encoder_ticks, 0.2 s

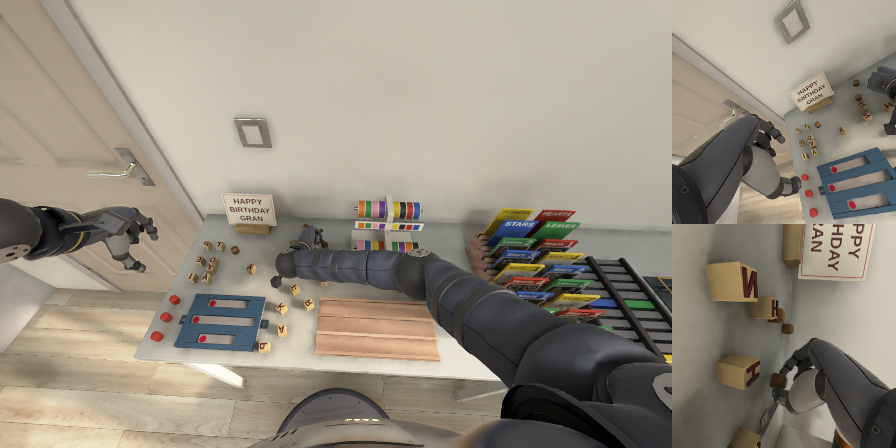R joints 51 -2 -93 57 -2 -80 47, 600 -28 832, 25 -70 -67, 94 34 0, 9, tips 15 31 124, 15 64 125, 7 44 68, -10 40 60, -21 39 54. L joints 80 86 -79 134 61 -67 54, 440 320 1106, 0 0 -100, -100 0 0, 38, tips 15 -10 124, 15 -83 125, 6 -43 74, -10 -41 66, -22 -40 59. Torso joints 800. Base. Camera 127 -9 1507, 63 -8 -77, -13 -99 0
2632,2026,991,2700,2020,1138,2582,9,15,31,124,15,64,125,7,44,68,-10,40,60,-21,39,54,2957,3024,1144,3572,2740,1286,2661,38,15,-10,124,15,-83,125,6,-43,74,-10,-41,66,-22,-40,59,800,0,0,2048

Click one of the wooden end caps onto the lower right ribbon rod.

2673,2067,1003,2818,2064,1067,2574,0,16,41,122,16,54,123,7,44,65,-10,41,57,-21,39,52,2959,3025,1146,3573,2742,1284,2661,38,15,-11,124,15,-83,125,6,-43,75,-10,-40,65,-21,-40,59,799,0,0,2048
